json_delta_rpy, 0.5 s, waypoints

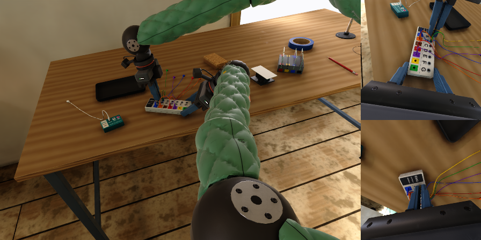R 919 -468 42, -17 -2 -99, 12 -99 0, 5. L 805 -464 15, 75 7 -66, 9 -100 0, 60. Camera 582 124 500, 30 -69 -65, -94 -33 -8

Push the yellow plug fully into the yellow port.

{"right": {"position": {"x": -33.7, "y": 8.6, "z": 39.2}, "rotation": {"roll": 0.0, "pitch": -0.1, "yaw": 0.0}, "grip": 0.00}, "left": {"position": {"x": 0.4, "y": -0.4, "z": -11.5}, "rotation": {"roll": -0.3, "pitch": 1.4, "yaw": -0.2}, "grip": 0.42}}
